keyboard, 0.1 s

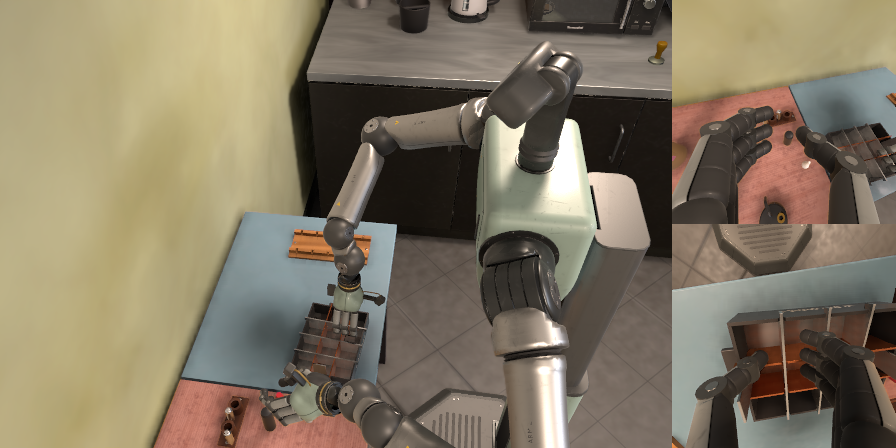R -31 1327 903, -4 99 -12, -23 -13 -96, 36, tips 0 -28 145, 23 27 147, 0 26 147, -23 26 146. L -173 1097 582, -72 57 40, 49 1 87, 26, tips 0 23 145, 23 -21 146, 0 -21 146, -23 -21 146. Base. Camera 2208, -4 72 69, 100 5 0

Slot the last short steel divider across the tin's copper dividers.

R> d2 r15 w3 z22 thumb 0 -3 0 index 0 3 0 middle 0 3 0 ring 0 3 0
